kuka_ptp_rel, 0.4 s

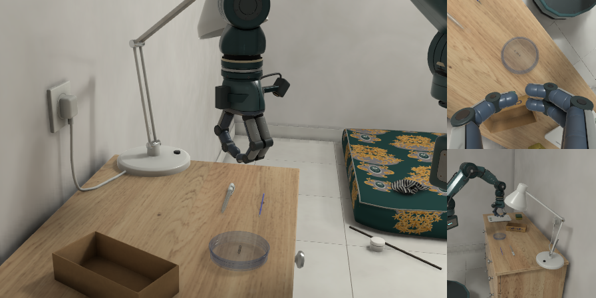R joints -36 -28 33 91 2 56 -120, 325 414 168, -3 0 -100, -100 -6 3, 8, tips 0 -11 108, 10 11 109, -10 11 109. Torso joints 622. Camera -256 875 450, 76 -56 -34, -59 -81 2

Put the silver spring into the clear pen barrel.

PTP_REL {A1 -0.03, A2 0.04, A3 -0.14, A4 0.04, A5 0.00, A6 0.10, A7 -0.01}
GRIP(8.1)
SET_torso({t1 -38.0})
